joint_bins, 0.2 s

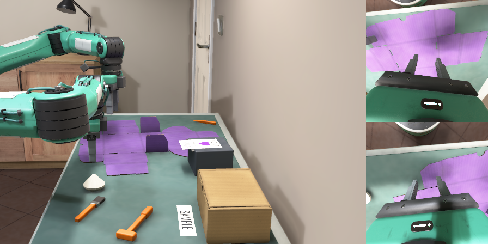R joints 98 42 -96 121 96 -80 86, 474 -121 38, 0 10 -99, 12 99 10, 50. L joints 104 31 -94 100 104 -88 42, 567 84 115, -1 -7 -100, 45 89 -6, 47. Torso joints 468. Base. Camera 359 -1394 518, 29 91 -29, 96 -29 2

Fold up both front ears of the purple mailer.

128 128 128 128 128 128 128 116 130 151 129 150 129 128 156 116 128 128 128 128
